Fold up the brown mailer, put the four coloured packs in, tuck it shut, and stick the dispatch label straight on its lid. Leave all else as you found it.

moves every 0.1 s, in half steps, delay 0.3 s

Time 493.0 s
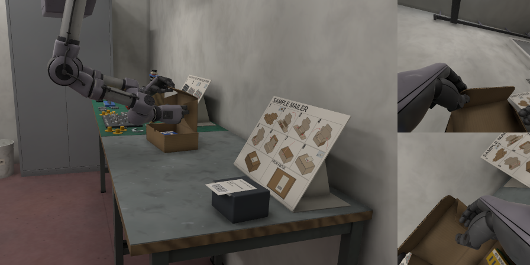C513 R480562624525508596597500475025t514527624i522568625m505566625r489540566l473538559e387519544 L469544661585522452468594486000t515459623i521447625m505448625r488457556l472460550e355521661

R503500482i501511500 Lt500500499
R503500482i501507500 L497500504t500500499i500500499m500500499
R505500481i500498500 L488500526t500502500i500497500m500497500
R509500479i499494500m500501500 L475500553t500507500i501493500m500491500r500501503l500501503
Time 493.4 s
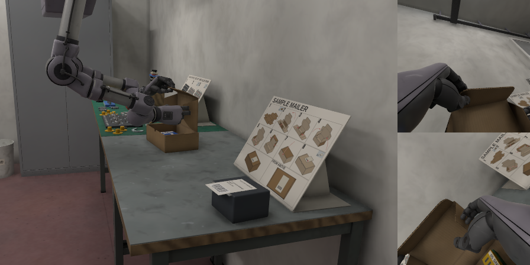C513 R481562620525509596597500475045t515518625i524581625m505576625r489540566l473538559e387519541 L469544661585522452468594486001t515461624i521445625m505446625r488457556l472460550e355521661

R514500474i499494500 L470500570500502502500t500510501i501489500m500488500r500502506l501502505
R514500462500498500500 L470500572497504506500t500512501i501489500m500488500r500503507l501502506
R500498435500488498500 L478500561494508511500t500511501i501489501m500490501r500501505l500501505
R487494417499476496500i500499500 L486500548494510513500t500511500i501490500m500490500r500500504l500501504
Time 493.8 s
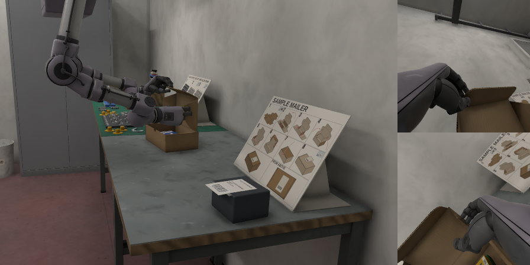C513 R482562615525509597597500475046t515517624i523579625m505577625r489540566l473538559e388519537 L466544669585522452468594487011t515466623i522440625m505440625r488458558l472460552e353520665

R508488440493464481500 L493502529496508512500t500508500i501492500m500492500
R541482484487458466500 L498502514499504506500r500500502
R560478508486456459500 L503500509500502502500
R558478507486456459500 L501500506497502504500
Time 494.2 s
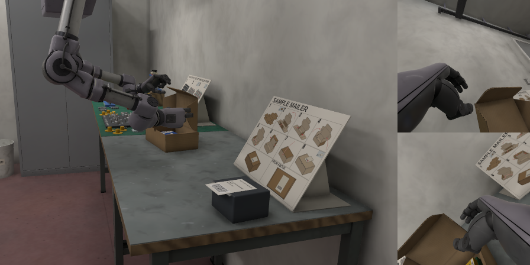C513 R482561601512510599599496488046t515517624i523577625m505578625r489540566l473538559e392517522 L461544681580527446460590486039t515480624i523426625m505426625r489460565l473462559e350516677

R556478505486456459500 L499502506497504504500
R558476507486456459500 L499500508499504504500
R557474509486456459500 L501500508499502504500
R551476508484456459500 L499502508499502504500
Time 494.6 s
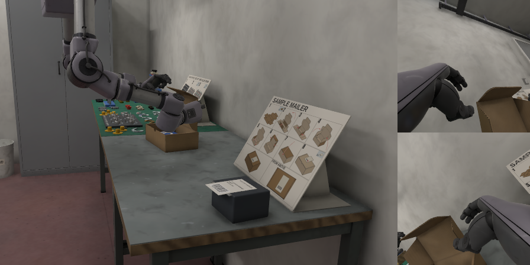C513 R492557602484520597592468522045t515517625i523577625m505578625r489540566l473538559e412517519 L461545682578529444457589485045t515483624i523423625m505423625r489460566l473463559e351516679

R545480507487462466500 L499504516496508512500
R536484506490472474500 L504504527493516519500
R517490505494484485500 L510510536489524533500
R506498501 L521516536485532542500
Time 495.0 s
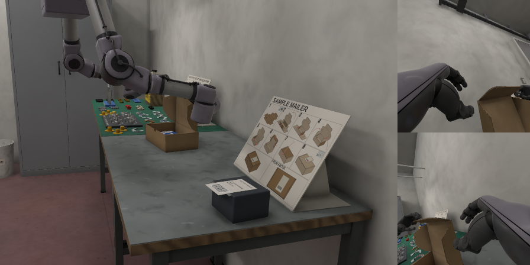C513 R503552603463537585566447552045t515517625i523577625m505578625r489540566l473538559e435515525 L460545684575531442453587486045t515483624i523423625m505423625r489460566l473463559e351515680

L531520511484534548500
L538522488484532546500
L527514484491520529500
hold
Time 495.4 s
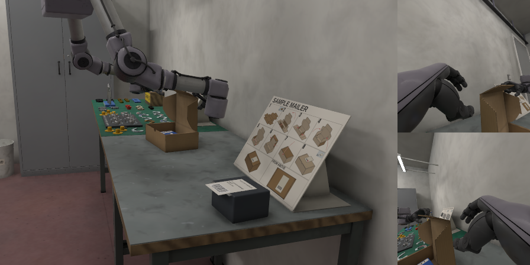C513 R506551604458543580556443560045t515517625i523577625m505578625r489540566l473538559e445513529 L463548690552541425430571490045t515483624i523423625m505423625r489460566l473463559e359513687

hold
L498502500500500500500
hold
hold
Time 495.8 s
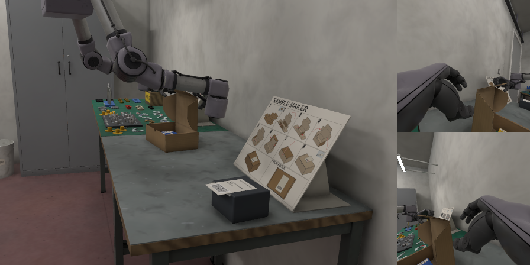C513 R506551604458543580556443560045t515517625i523577625m505578625r489540566l473538559e445513529 L467551688535544417418557495045t515483624i523423625m505423625r489460566l473463559e370512687

R498498510501494496500 L501498496504502499500
R498496522499488492500 L501498492507504495500
R499496528500488490500 L504498490507506493500
R498498526499488492500 L504496488507506495500
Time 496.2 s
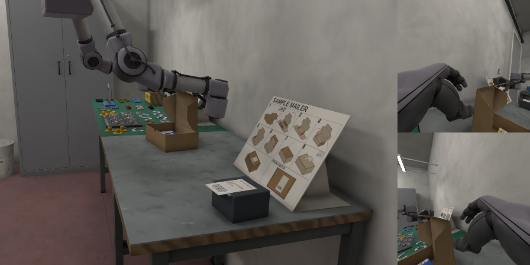C513 R506551604458543580555443560045t515517625i523577625m505578625r489540566l473538559e445513529 L466551688535544417418557495045t515483624i523423625m505423625r489460566l473463559e370512687

R494498525499490492500 L505496485507504495500
R493496529499492494500 L507498479505504495500
R484500534499494496500 L513500472
R482500536 L518500466
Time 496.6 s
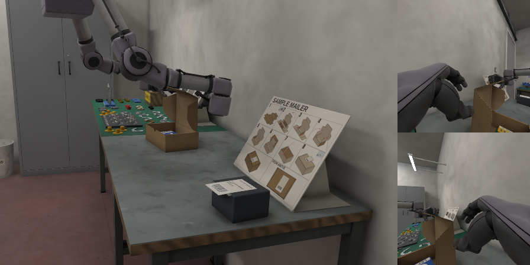C513 R505551608454546576547440565045t515517625i523577625m505578625r489540566l473538559e448512535 L467550686534547418420560501045t515483624i523423625m505423625r489460566l473463559e371513687

R480502537500500500500 L517502460
R478502535500502502500 L514502462500498502500
R477504531501506506500 L512504463495494503500
R476506524503508507500 L507506467493492503500
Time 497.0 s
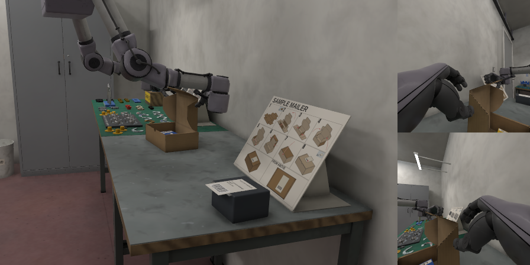C513 R502550616453548574542438567045t515517625i523577625m505578625r489540566l473538559e447513540 L470550679533548419421562504045t515483624i523423625m505423625r489460566l473463559e372514683

R477508515501504504500 L497508471498496502500
R479508505498498498500 L489508480502502498500
R474508496504494488500 L482508483506506489500
R470510487513494482500 L472510483507506479500t501501500
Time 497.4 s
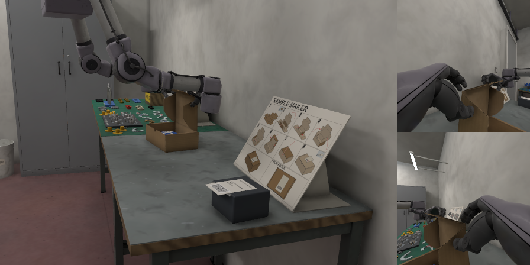C513 R497551622454546576547439565046t515517624i523577625m505578625r489540566l473538559e441516543 L472551671535546418420560499045t515483624i523423625m505423625r489460566l473463559e371517677

R466512482520494479500 L464512482506506473500
R466514482520492479500 L466514482506508473500
R478510488512494486500t500499500 L478510488503506482500
L492504497501502494500
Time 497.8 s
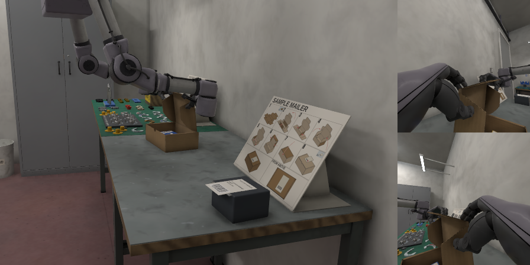C513 R492553621455546577538432563045t515517624i523577625m505578625r489540566l473538559e438517542 L468553668537546419427568505046t515483624i523422625m505423625r489460566l473463559e369518675

Li500502500
R500500500500500500500 L500500500500500500500
R496502499502500498500 L498502498500502498500
R481512491510494487500 L484512489505506485500
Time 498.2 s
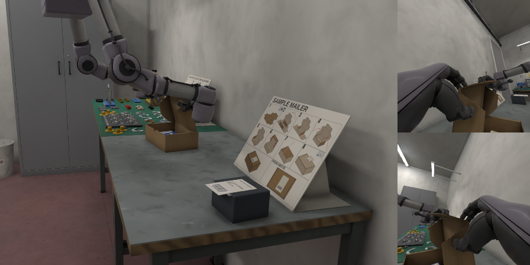C513 R488555619457544579530424558046t515516624i523578625m505578625r489540566l473538559e438517541 L464555666540544419435576509047t515484624i523422625m505423625r489460566l473463559e367518675

R466524482518488477500i500498501 L467522480509510471500i500503500
R461532479521486469500 L457532477510512465500
R462534482521486471500t500501500 L461536479510512465500t500499500
R466536484515492480500i500496500 L467538480506508477500
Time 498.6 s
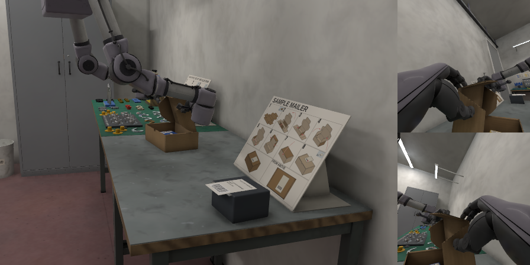C513 R486556618457542580523420555047t515516624i523579625m505578625r489540566l473538559e438517541 L462556664541543419442580513047t515484624i523422625m505423625r489460566l473463559e368518675

R470538487508500491500i500496499 L470538483502502488500i500504499
R472538487501500494500i500495499 L472538485505502495500i500505499
R478534488495494491500i500495499 L478532488511506498500i500505499
R491520492486492488500t501501500 L488520496520508503500
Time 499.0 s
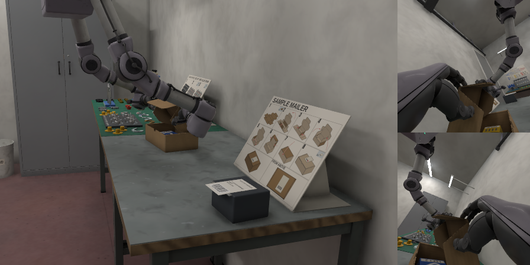C513 R478563614459538583505410544047t515516624i523580626m505578625r489540566l473538559e442516544 L454563660544538419460589521047t515484624i523420626m505423625r489460566l473463559e371517675

R499508496476492486500i500495499 L496508501525508510500i500505500
R497502493472492485500 L493502503528508515500
R499502496474494488500 L495500503526506514500
R500500498483496491500i500497500 L498500502517502509500
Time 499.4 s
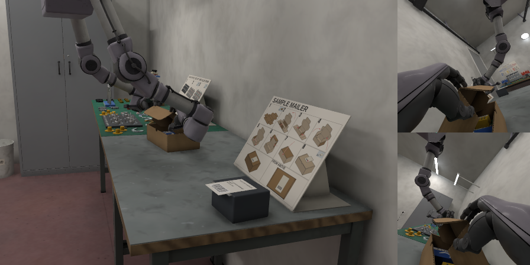C513 R474569612459544580498412547046t515516624i523578625m505578625r489540566l473538559e442516544 L450569658542544421462588529046t515484624i523423625m505423625r489460566l473463559e371518674

Li500502500
R500500500500500500500t500499500 L500500500500500500500
hold
R502500500500502502500t500498500i500501500m500501500 L502500500502500502500i500501500
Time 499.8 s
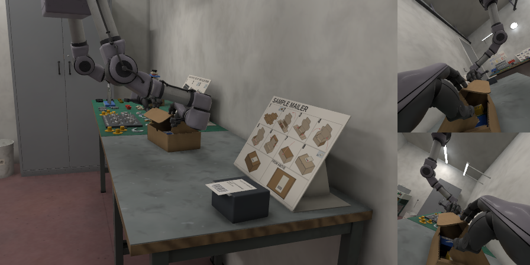C513 R474570610461561569488422562044t515517624i523575625m505578625r489540566l473538559e435518540 L449570659534561429456577545044t515483624i523425625m505423625r489460566l473463559e365519672

R508500501495504507500t500495500i500505500m500504500 L504496503505498517500
R514502504487508516500t500492500i501510500m500508500 L508494503511494534500i500501500
R517500505484512522500t500490500i501514500m500510500 L507494505512492538500i500501500
R514500504482514525500t500489500i501514500m500511500 L506494503511494532500i500501500
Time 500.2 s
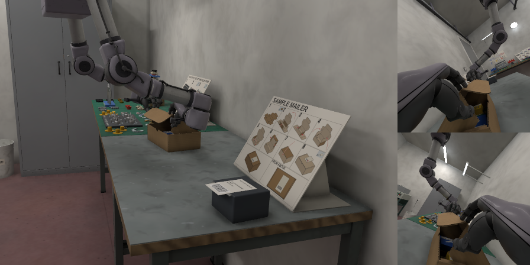C513 R474570610460561569490423562046t515516624i523576625m505578625r489540566l473538559e435518540 L449570659533562429454576546045t515483624i523424625m505423625r489460566l473463559e365519672

R508502501474518534500t500489500i501511500m500511500 L504498503507496519500i500499500
R506502503469522544500t500489500i501509500m500511500 L502500500503498507500
R502500502466526547500t500489499i501508500m500510500 Lm500502500
R502498502468526546500
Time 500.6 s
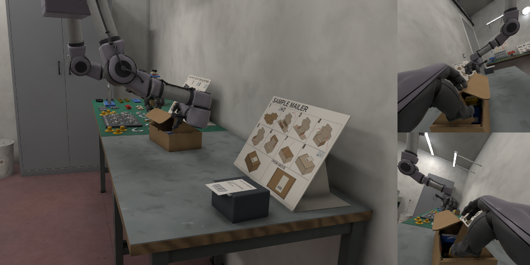C513 R477570611455562564508431572073t515503625i525593625m505591625r489540566l473538559e435518540 L450569660518574435435558548045t515483624i523424626m505422625r489460566l473463559e361520669

R500496500473522542500
R500494502480518537500t500499500
R498494502480518533500
R496496501480520533500 Lm500502500
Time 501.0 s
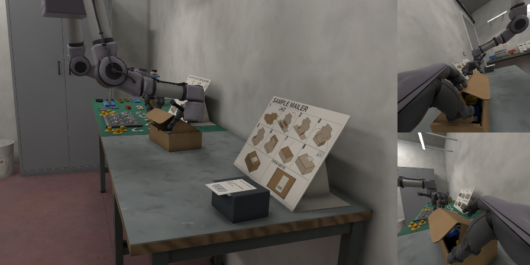C513 R477570611445560558542460581096t515491624i526602625m505602625r489540566l473538559e428520538 L450569660518575436434557548046t515483624i523423625m505422625r489460566l473463559e361520669

R497494504482522534500
R497494504484526534500 Lm500503500
R497494506485526532500
R493496507487528530500
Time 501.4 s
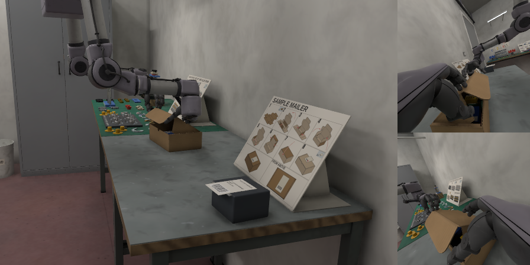C513 R477569611439554558561485578096t515491624i526602625m505602625r489540566l473538559e422521537 L450569660518575436434557548045t515483624i523423625m505422625r489460566l473463559e361520669

R492500511491532519500
R490506513497536506500
R488510514500538498500
R488512512501538496500
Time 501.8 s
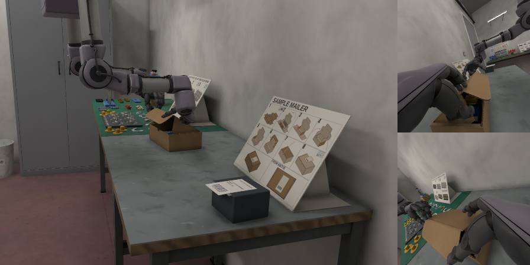C513 R476567613440546565576509564096t515491624i526602625m505602625r489540566l473538559e415521537 L450569660518575436434557548045t515483624i523423625m505423626r489460566l473463559e361520669

R493508507501524496500
hold
Lm500502499
hold
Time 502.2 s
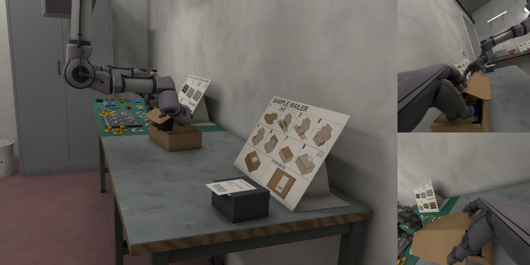C513 R475569616459547579590509542096t515491624i526602625m505603625r489540566l473538559e401521540 L450569660518575436434557548045t515483624i523423625m505423626r489460566l473463559e361520669

hold
Lm500501500
R502502502500500498500t500505501i500496500m500497500 L500498502
R504506503501502494500t500509501i499493500m500493500 L497494504
R505508505503504492500t500511500i499491500m500490500 L497492504m500501500
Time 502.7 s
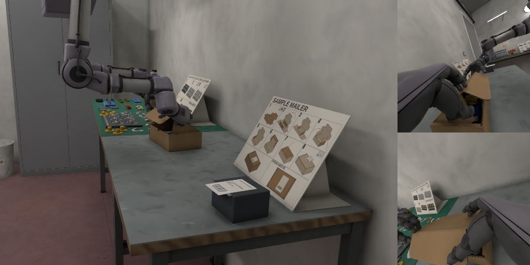C513 R475569616461547579591508540096t515491624i526602625m505603625r489540566l473538559e399521540 L450569660518575436434557548045t515483624i523423625m505424625r489460566l473463559e361520669

R505510505506504491500t500510500i499490500m500490500 L497494504
R506510503506502487500t500499500i500495500m500499500 L500496502m500499500
R504512501507500485500t499505501i500499500m500499500r500500499l500500499 L500498502
R504512501506502487500t499514501i500498501m500497500r500500497l500500497
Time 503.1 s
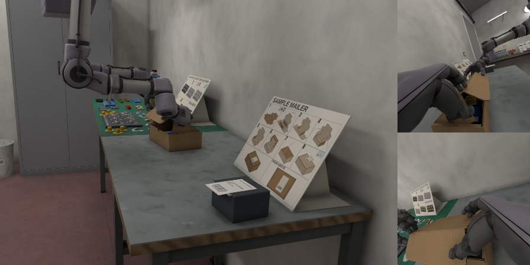C513 R476570617464547581592503539080t515500624i525593626m505596625r489540566l473538559e399521541 L449567661518575436434557548044t515483624i523423625m505424625r489460566l473463559e360520669

R506508503506502487500t500521501i500494501m500492500
R505506505506502489500t500516500m500492500r500500497l500500498
R506506503506502489500t500514499i500493499m500488499r500500497l500500498
R506506503506502491500i500494499m500488499l500500498
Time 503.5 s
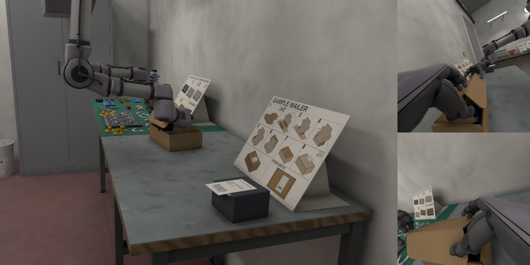C513 R477572618470546583592492538070t516506625i524588626m505593625r489540564l473538557e400521539 L449567661518575436434557548045t515483624i523423625m505423625r489460566l473463559e360519669

R506506501503502492500t500513498i500493499m500486498r500500497l500500498
R506506501503502494500i500493499l500501498
R506506501503502494500t500509498i500496499m500490499r500501497l500501498
R506504501t500504499i500499500m500493500l500501498
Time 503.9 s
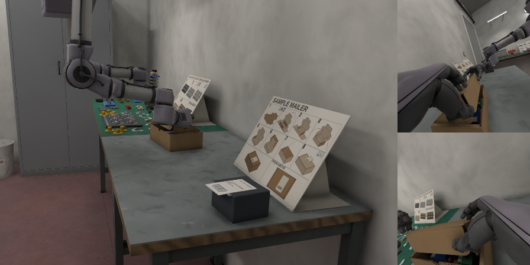C513 R479573619475545586592483536054t516514625i523579626m505587625r489540560l473538555e402521539 L449567661518575436434557548045t515483624i523423625m505423625r489460566l473463559e360519669

R504504501500500500500t499501499i500503500m500495500l500501498
R502502500500500500500t499500500i500504501m500496500r500501500l500501499
Rt500501500m500498500r500500501l500500501
Rt500502500i500502500r500500503l500499502
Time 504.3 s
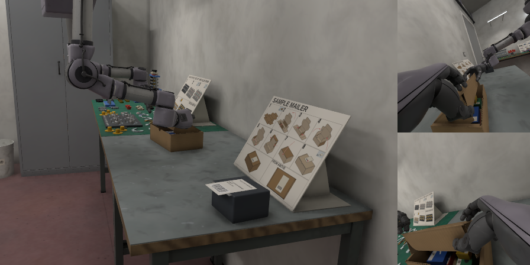C513 R480573619477544587591478535049t516515624i523575625m505583625r488541557l473539552e404522538 L449567661518575436434557548045t515483624i523423625m505423625r489460566l473463559e360519670

Rt499502500i500501500r500499504l500499503
R500502500t499502500i500501500m500499500l500499503
Ri500501500r500499503l500500503
Rt499502500l500500502
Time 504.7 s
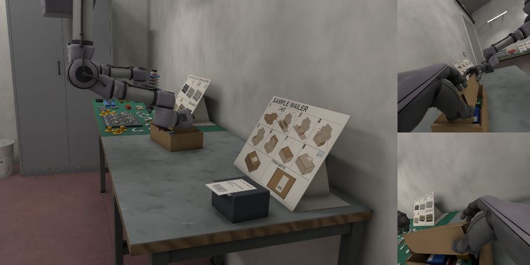C513 R480573619477544587591478535054t517511625i523579625m505583625r488541559l473539553e404522538 L449567661518575436434557548045t515483624i523423625m505423625r489460566l473463559e360519669

Rr500500502l500500502
R498506500
R496512499r500500501
R494516499r500500501
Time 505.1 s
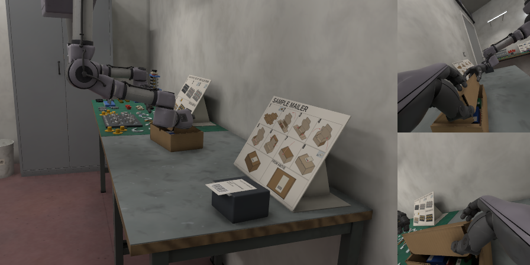C513 R480573619477544587591478535056t516510625i523580625m505583625r489540563l473538557e404522538 L449567661518575436434557548045t515483624i523423625m505423625r489460566l473463559e360519669

R492518497
R494514497
hold
R500506500l500499501
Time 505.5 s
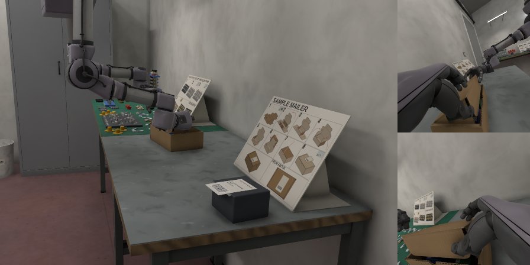C513 R479575619477544587591478535059t515508625i523580625m505585625r489540564l473538558e404522538 L449567661518575436434557548045t515483624i523423625m505423625r489460566l473463559e360519669

hold
Rr500500501
hold
R498508500503498496500t500504500i500502500m500498500 L510506504500502500500
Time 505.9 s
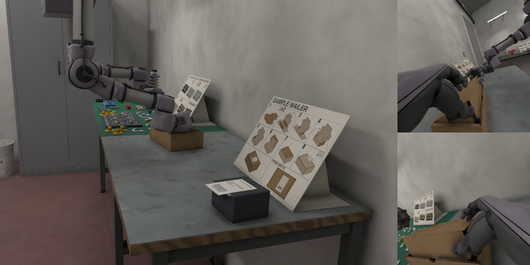C513 R479576618478544587591477535060t515507625i523580625m505585625r489541564l473538558e404522538 L449567661518575436434557548045t515483624i523423625m505423625r489460566l473463559e360519669

R494514497510494485500t501500500i501506500m500501500 L523520508501502496500
R497512495511492480500t500497500i501509500m500504500r500500501l500500501 L529526507501504494500
R497508493509492483500t499496500i501509500m500505500 L523524506503504494500
R495504493503494496500t499496500 L514520504503504494500
R495500495494494509500t500498500i500502500 L504516501503504494500
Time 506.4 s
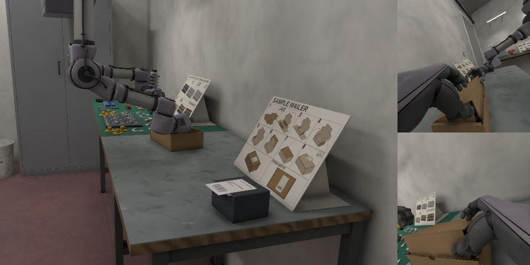C513 R478578618478542588589471536062t516507625i524582625m505586625r489541565l473537559e407522537 L451569662518575436435558549045t515483624i523423625m505423625r489460566l473463559e364519670

R494496497490496515500 L496514497503504492500
R496496497487498516500 L492516497504504490500
R496500497489496516500m500499500 L492518497504504488500
R496502497490496515500m500497500 L494520497504506488500
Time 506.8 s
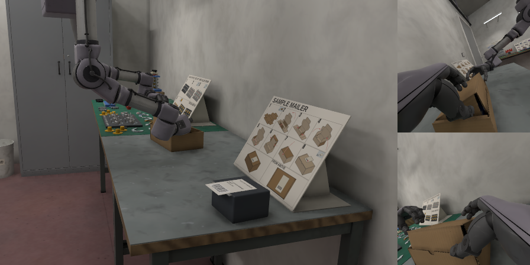C513 R477578617475541588586467539073t515502625i524591625m505592625r489541566l473537560e410521536 L455574663519575436439560552045t515483624i523423625m505423625r489460566l473463559e371519671

R497502495489496516500 L494524497506508489500
R497504495489496518500m500495500 L494526499506508487500
R497506495489496518500 L494526497506508487500
R496506497489496516500m500495500 L494526497506508487500
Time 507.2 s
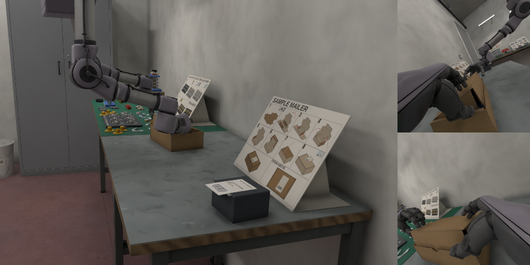C513 R477578616469545584588480544075t515502625i524591625m505594625r489541566l473537560e407521536 L454577662523575438446563556045t515483624i523423625m505423625r489460566l473463559e372518671

R496508497492496513500m500495500 L496524497506506489500
R496510497494498509500 L496522499506506491500
R496512497 L498520500506506491500
R496512499500498500500 L498518500505506493500
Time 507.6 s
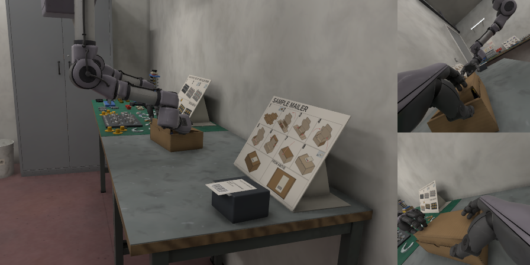C513 R476579615460547579588495547074t515502625i524591625m505592625r489541566l473537560e407522538 L453583662527575440456565562045t515483624i523423625m505423625r489460566l473463559e377518672

R496514499503498494500 L500514500505504495500
R496516497506500491500 L500512500505504495500
R496512497503500492500m500500501 L500510500503502494500
hold
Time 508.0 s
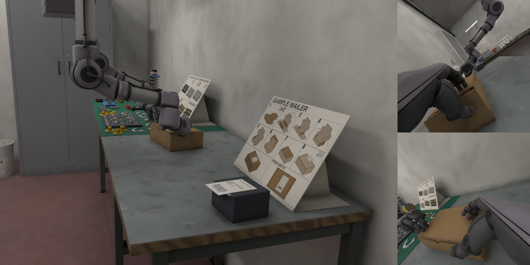C513 R475581615458547578587499548072t515502625i524591625m505589625r489541566l473537560e408522539 L453587662530575441464566566045t515483624i523423626m505423625r489460566l473463559e382516673

hold
R500500500m500501500 L498498502t500501500
R503486494 L497486506t500504500i500496500m500496500
R506472491 L494470511t500508500i501493500m500493500
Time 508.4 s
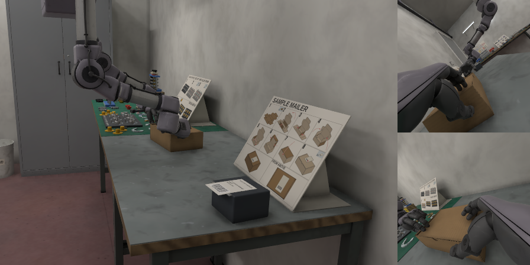C513 R475583615460547579587493549072t515502625i524591625m505589626r489541566l473537560e409522538 L453589662532575442467566568045t515483624i523423626m505423625r489460566l473463559e384516674

R506464491m500501500 L488462512504496503500t500510500i501490500m500490500
R503464492 L480460513510490504500t500511500i501490500m500490500
R500466488 L469454513517484507500t500511500i501489500m500489500
R497468481 L461446514523476510500t500511500i501489500m500489500
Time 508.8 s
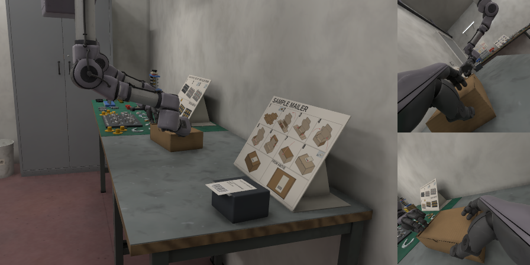C513 R475580613460547578587494549073t515502625i524591625m505590626r489541566l473537560e408522536 L452586663532575442467566568053t515487624i524419626m505419625r489460566l473463559e380517673

R494466473 L453438515531470511500t500511500i501490500m500489500
R492464462 L445428515535464512500t500510499i501493500m500490500
R491462454 L443422517537462512500t500507499i501493499m500492500
R491464454 L445422517539462512500
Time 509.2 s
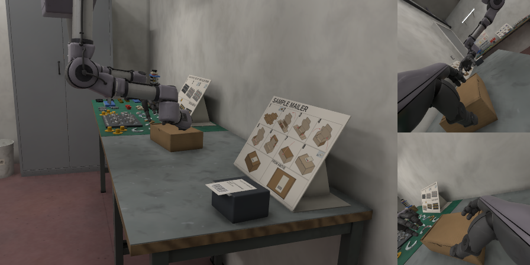C513 R476572610460547578587494549073t515502625i524591625m505590626r489541566l473537560e405521532 L446576667533584456455554571081t515501624i525405626m505405625r489460566l473463559e357519670

R495476471 L466446513527474506500
R498490489 L487478506510488502500
hold
hold
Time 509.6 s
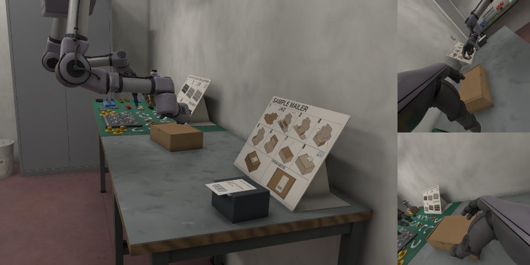C513 R474564601460547578587494549073t515502625i524591625m505590626r489541566l473537560e402518521 L434560672531595490432529567096t515511623i526396625m505394626r489460566l473463559e331515663

hold
hold
B500498498
B501491491
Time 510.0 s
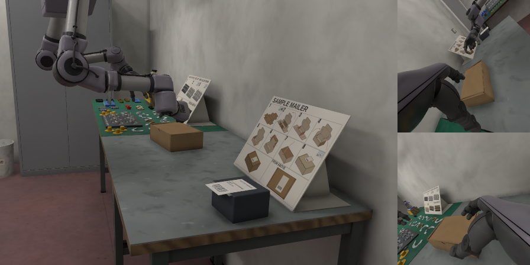C513 R474563600460547578587494549073t515502625i524591625m505590626r489541566l473537560e402517519 L432557673531595495428526565096t515512623i526396625m505394626r489460566l473463559e328514661

B503481479
B504470466
B505459454
B505450444
